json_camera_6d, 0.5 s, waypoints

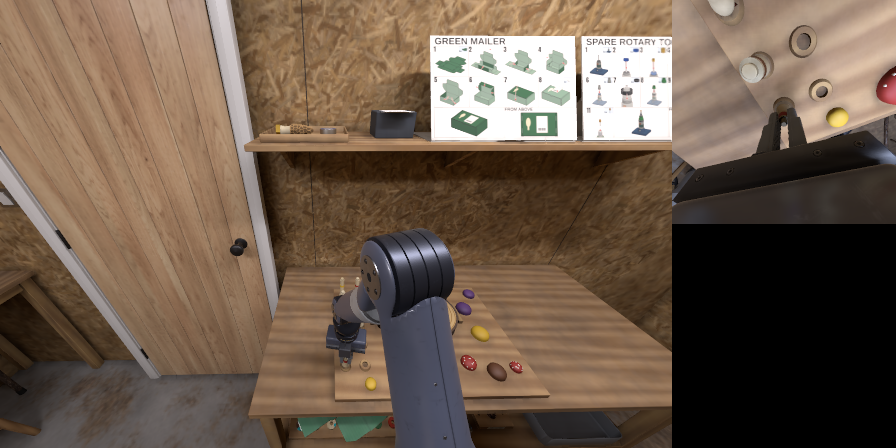R 30 414 691, 0 88 48, 99 7 -14, 13. Base. Camera 760, 0 -87 -49
{"arm": {"position": [0.030, 0.414, 0.691], "rotation": [0.153, -0.477, 0.865, 0.988, 0.072, -0.135], "gripper": 0.013}, "base": [0.000, 0.000, 0.000]}

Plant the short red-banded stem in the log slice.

{"arm": {"position": [0.037, 0.384, 0.683], "rotation": [0.149, -0.477, 0.866, 0.989, 0.069, -0.131], "gripper": 0.000}, "base": [0.000, 0.000, 0.000]}
